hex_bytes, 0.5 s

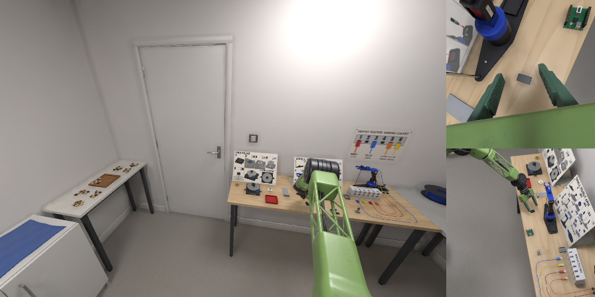R 695 919 1004, 54 79 28, 45 1 -89, 67. Base. Camera 970, 0 42 91, 100 0 0

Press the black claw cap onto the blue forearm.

7D080484F7D07F78148DC800800800
